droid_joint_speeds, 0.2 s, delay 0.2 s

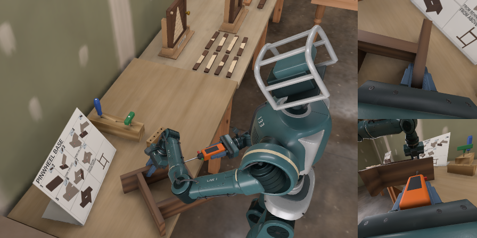R joints -26 3 4 95 -70 53 -120, 345 -115 854, 69 73 -1, 73 -68 7, 42. L joints 56 11 -78 71 25 -93 -73, 557 115 883, 38 42 -83, 74 -67 0, 22. Torso joints 493. Base. Camera 3 992 2240, 29 -64 -71, -92 -40 -2

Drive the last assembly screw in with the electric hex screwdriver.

[-0.25, 0.11, 0.22, 0.09, 0.24, 0.24, -0.07, 0.71, 0.02, -0.01, -0.01, -0.03, 0.00, 0.04, -0.06, 0.99, 0.000, 0.000, 0.000, 0.00]
